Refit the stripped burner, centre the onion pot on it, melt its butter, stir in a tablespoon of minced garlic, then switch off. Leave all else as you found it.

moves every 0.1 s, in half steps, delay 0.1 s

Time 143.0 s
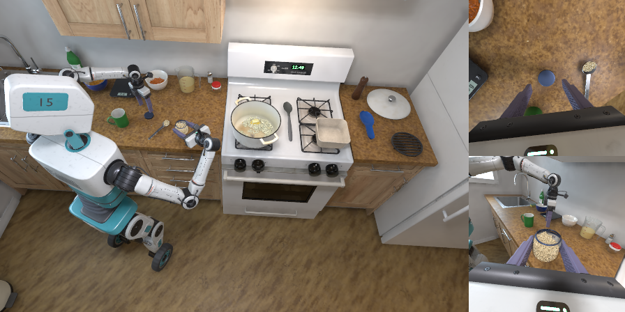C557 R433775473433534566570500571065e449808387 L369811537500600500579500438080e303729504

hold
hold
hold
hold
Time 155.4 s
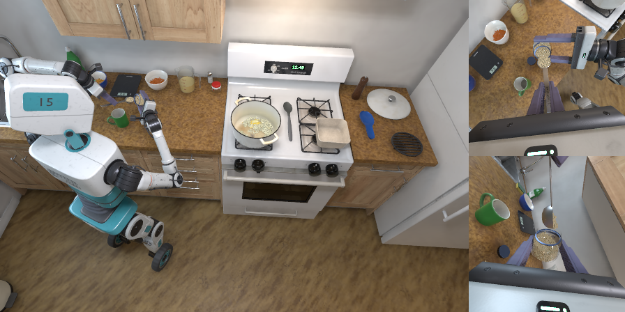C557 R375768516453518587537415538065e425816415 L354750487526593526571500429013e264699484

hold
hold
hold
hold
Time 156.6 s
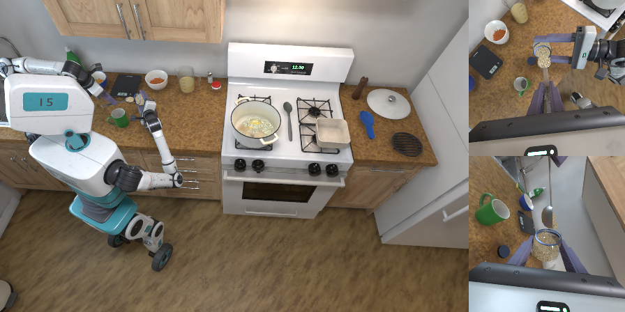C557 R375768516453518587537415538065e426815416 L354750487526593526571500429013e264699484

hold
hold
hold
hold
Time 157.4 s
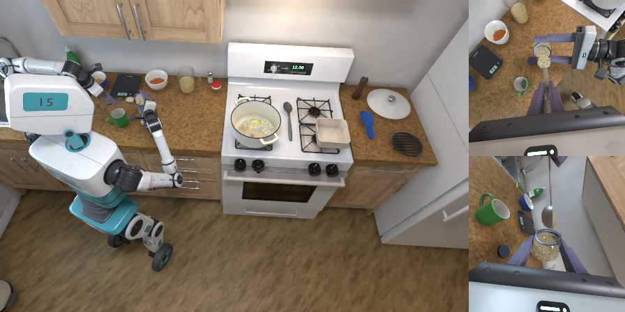C557 R375768516453518587537415538065e426815416 L354750487526593526571500429013e264699484

hold
hold
hold
hold
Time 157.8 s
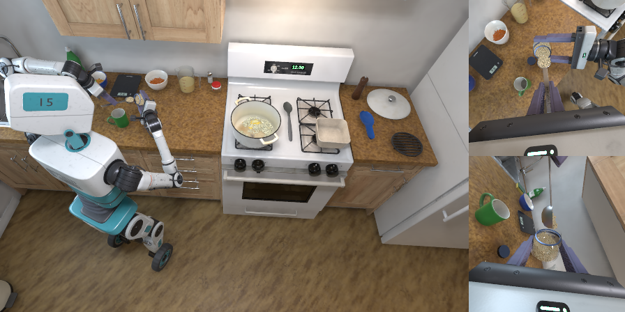C557 R376768516453518587537415538065e426815416 L354750487526593526571500429013e264699484

hold
hold
L501500502
L509506509
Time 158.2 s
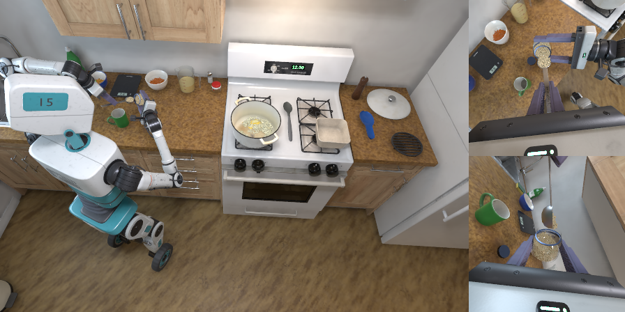C557 R376768516453518587537415538065e426815415 L354750487526593526571500429013e264699484

L517514517
L522518521
L522518521
R500500500 L519518521
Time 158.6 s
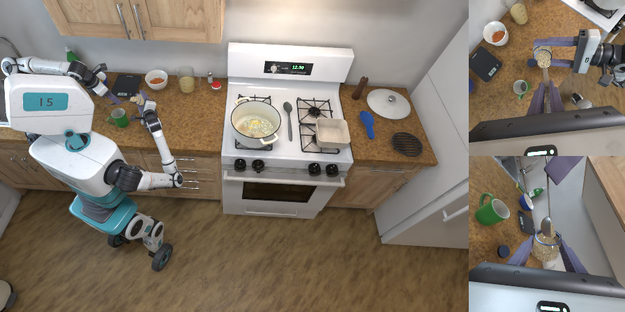C557 R376768516453518587537415538065e426815416 L358753491526593526571500429013e267700486

L518516519
L515512514
L510510510
L509508509
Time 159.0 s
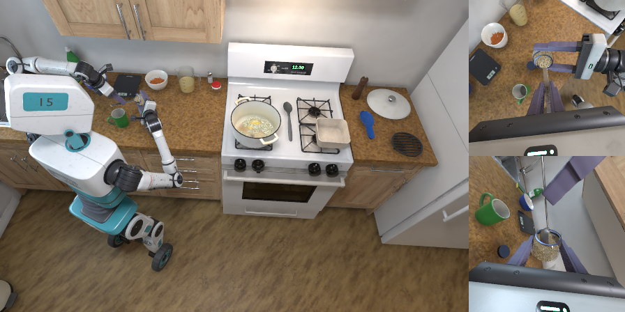C557 R376768516453518587537415538065e425816415 L362757495526593526571500429013e270701488

L507506507
L507508507
L507508507
L509508509
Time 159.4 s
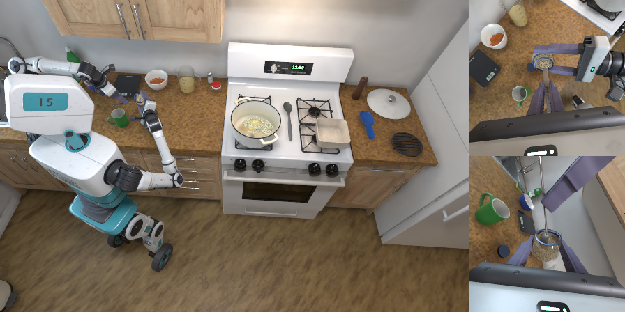C557 R376768516453518587537415538065e425816415 L364758496526593526571500429013e272701489

L509508509
R499496498497500502500 L506504505497500502500
R498496497495500506500 L502498503493500505500
R498496497493498510500 L500494500
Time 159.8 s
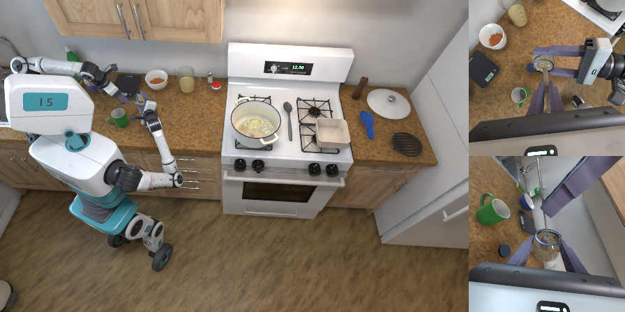C557 R376768516453519586538416539065e426815416 L365759498525594524571500429013e273702490

R498498497491498511500 L498494497498500504500
R498498497490500510500 L497492495
R499500498490500510500 L497490495498500501500
R499500498488500511500 L495490496
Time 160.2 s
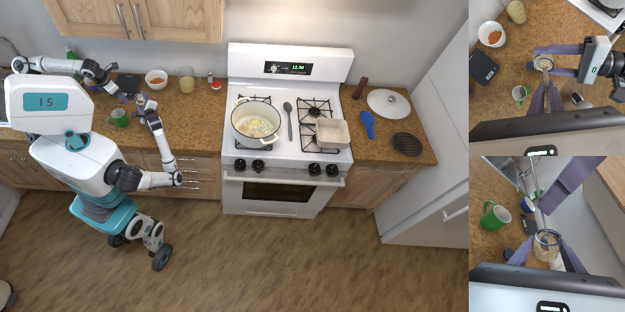C557 R375768516451522585544423545065e425815417 L364757497523595523571500429013e275701489

R499502498488500511500 L495490496498500501500
R500500500488500511500 L497488495
R500500500490500510500 L498488497498500501500
R499500498491500509500 L494492495502500499500
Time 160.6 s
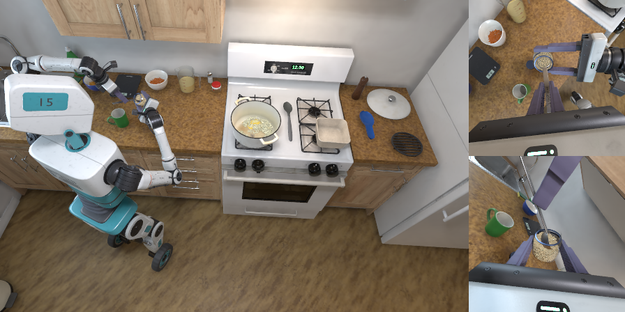C557 R375768515449525582550431552065e424814419 L364755496522595522571500429013e275701489

R499502498493502507500 L493496493507500495500
R500500500495500506500 L491496491509500491500e474494487
R500500500495500506500 L494496492509500491500
R506500505493500507500 L499496498509500491500
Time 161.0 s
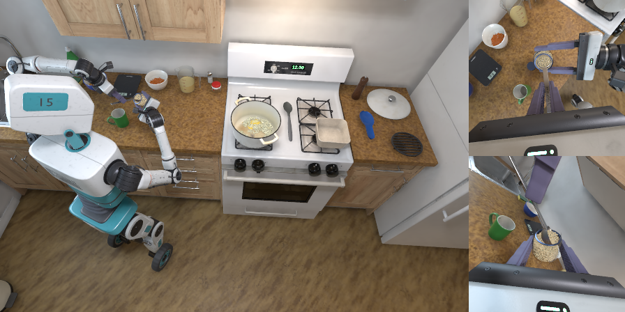C557 R375769515448527581554437556065e424813421 L362754495526593526571500429013e271700487

R511500512493500507500 L506496505510500490500
R513500515490500510500e494494512 L509496509512500486500
R512500514486500512500 L510496510514500485500
R512500514486502515500 L510496510516500484500
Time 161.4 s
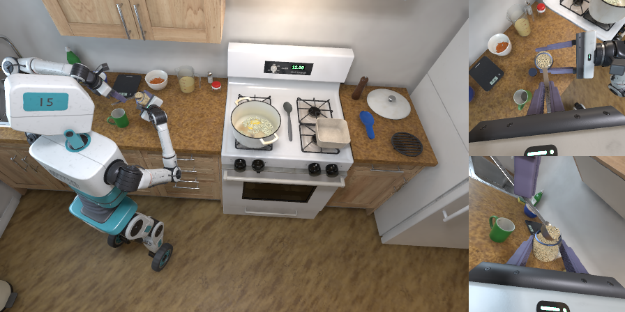C557 R378769518446529579558445560065e423812423 L363753496534588534571500429013e267700486

R514502512486502515500 L511498512517500483500
R514500512486500515500 L515496514517500483500
R514500512486500512500 L516496516519500482500
R515500514491500509500 L517506520522500479500
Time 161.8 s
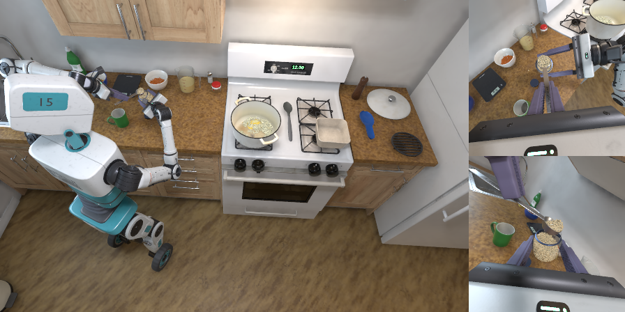C557 R380769521442531576564459565065e423810426 L366753499545578545571500429013e263701485

R515498514496500505500 L517516520524500475500
R513500515 L518520519524500475500
R515500514498502501500 L519520521524500475500e507510510
R515498514497502502500 L523520523526500474500e520512518
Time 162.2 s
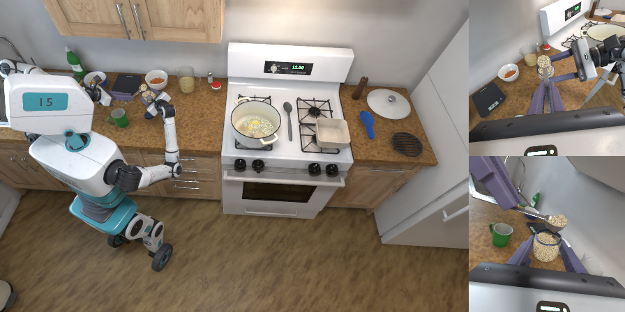C557 R383769524441532575565464567065e424808428 L370756503557559557571500430013e261703487

R515500514 L522518521524500475500e527520528
R509500509 L514508512514500485500
R504500502501500502500 L505500504503500498500
R499498498500500503500 L497490500491500511500
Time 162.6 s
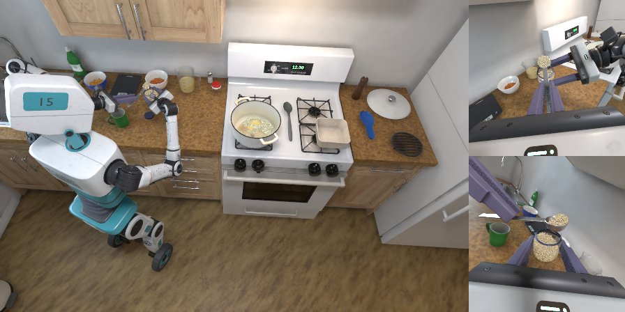C557 R386770526441532574566465567065e425807429 L374759507564542564571499430013e265706491

R499498498497500502500 L495480496481500521500
R499498498497500502500 L495474493476500525500
R499500498497500502500 L498476494476500522500e503476476
L499484496485500513500
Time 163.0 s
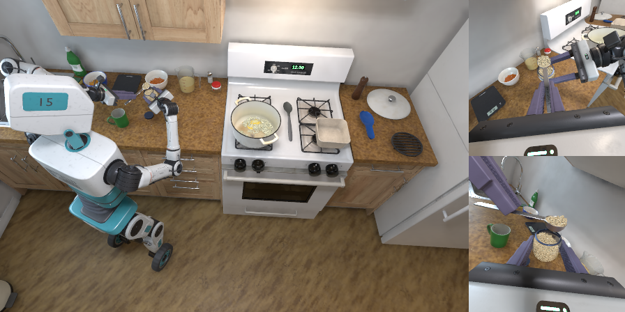C557 R386769526441532574567468567065e425806429 L373755506556561557571500430013e263702487

hold
hold
hold
hold
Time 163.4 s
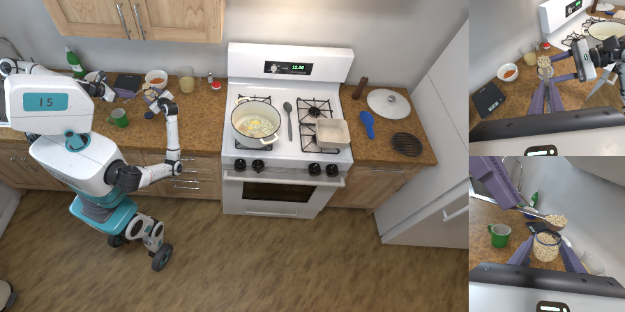C557 R386769526441533574567469568065e425806429 L373754506553565554571500430013e264700485

hold
hold
hold
hold
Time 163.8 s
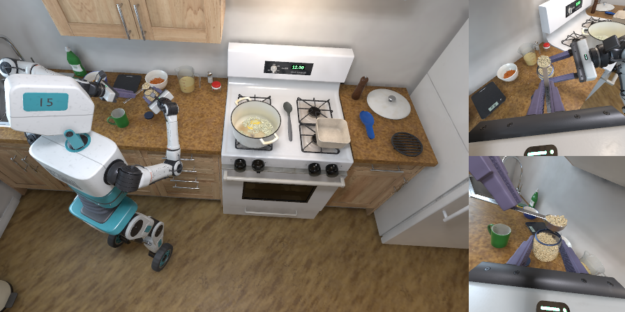C557 R386769526441533574567469568065e425806429 L373754506553565554571500430013e264700485

hold
hold
hold
hold
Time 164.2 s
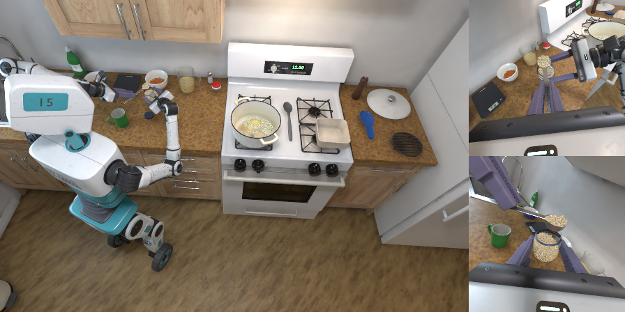C557 R386769526441533574567469568065e425806429 L373754506553565554571500430013e264700485

hold
hold
hold
hold
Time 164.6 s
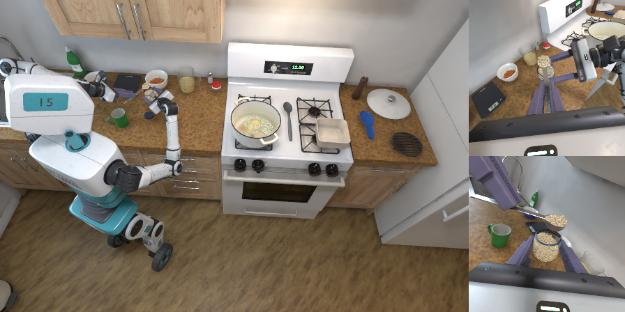C557 R386770526441533574567469568065e425806429 L373754506553565554571500430013e264700485

hold
hold
hold
hold
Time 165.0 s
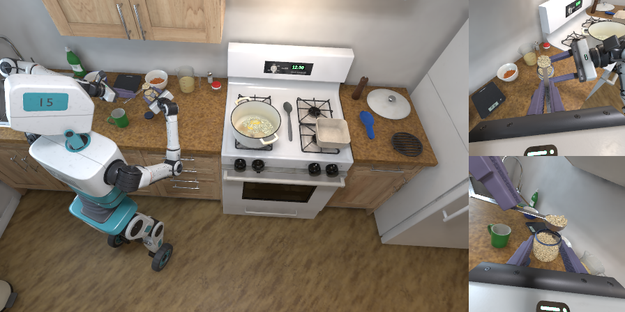C557 R386770526441533574567469568065e425806429 L373754506553565554571500430013e264700485

hold
hold
hold
hold
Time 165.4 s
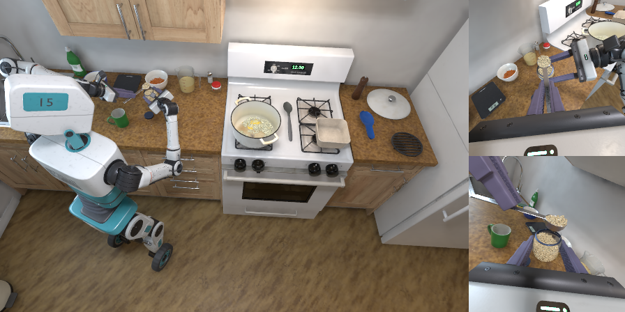C557 R386770526441533574567469568065e425806429 L373754506553565554571500430013e264700485

hold
hold
hold
hold
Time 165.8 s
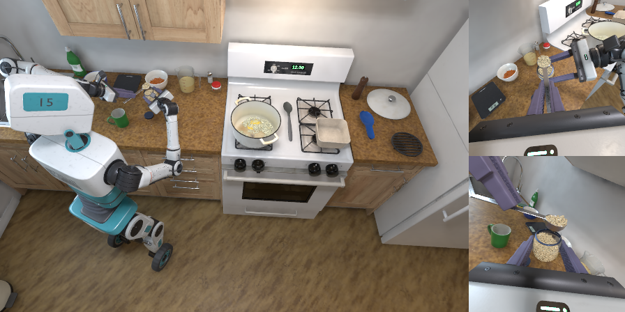C557 R386769526441533574567469568065e425806429 L373754506553565554571500430013e264700485

hold
hold
hold
hold
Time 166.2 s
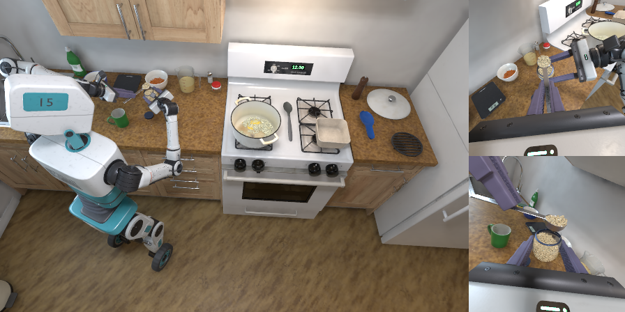C557 R386769526441533574567469568065e425806429 L373754506553565554571500430013e264700485

hold
hold
hold
hold
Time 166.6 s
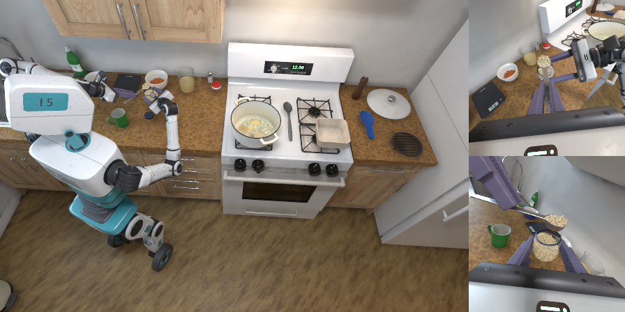C557 R386769526441533574567469568065e425806429 L373754506553565554571500430013e264700485

L500492500
R505500494500500503500 L500484500
R532502465496500505500 L499480498
R560506436493498507500e527516461 L502488499
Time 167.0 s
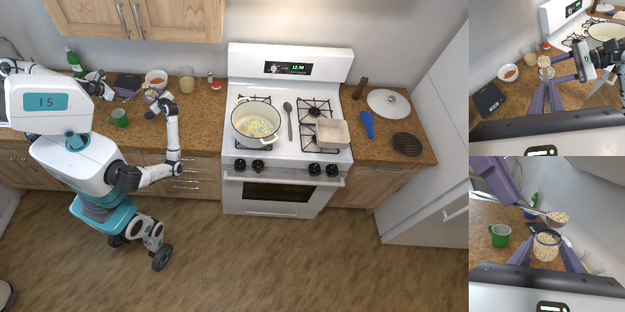C557 R387770525440532573567470568065e425807429 L373752506553565554571500430013e264700485

R571508420491498509500e531518454 L510522497
R571508420490500510500e533514450 L518558497500498500500
R571508420490500510500e533510450 L519572496500496500500
R571508420490498510500e533508450 L519574496500496500500
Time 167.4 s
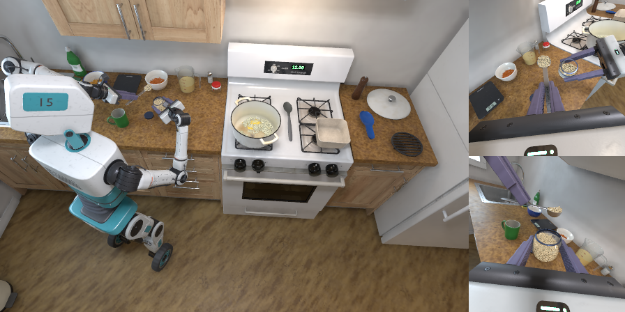C557 R402771507438533571569479569065e432810419 L375759506553565555572500431013e267700486

R571508420490498510500e533506450 L519574496500496500500
R571508420490500510500e534502444 L519574496498496501500
R571508420490500510500e545496429 L519574496498496501500
R571508420490498510500e548490422 L518572494500496500500
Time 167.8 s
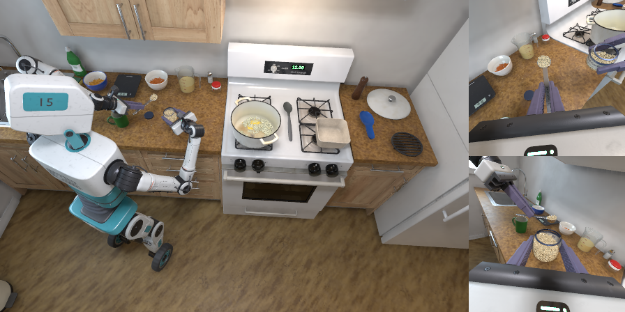C557 R416773492436533569570488571065e439812407 L379774505551566556574500433013e279702490

R573508419490498510500e546484416 L518572494500496500500
R567508425491500509500e541480417 L518574497500496500500
R541504454493500505500e525484445 L518574497500496500500
Re509492481 L515572497500496500500
